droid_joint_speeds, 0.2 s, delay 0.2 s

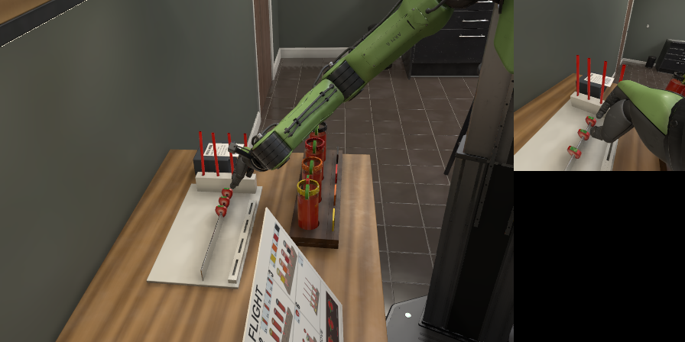R joints -2 44 78 -100 154, 306 -616 958, 17 -46 -87, -89 -45 6, 9, tips 15 30 124, 15 64 125, 6 44 74, -10 40 66. Torso joints 890. Base. Camera 1133 -21 1644, -71 -45 -55, -50 86 -6

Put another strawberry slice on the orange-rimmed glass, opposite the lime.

[0.11, -0.02, -0.16, 0.01, -0.03, 0.90, 0.000, 0.000, 0.000, 0.000, 0.000, 0.000, 0.000, 0.000, 0.000, 0.000, 0.000, 0.000, 0.000, 0.000, 0.000, 0.00]
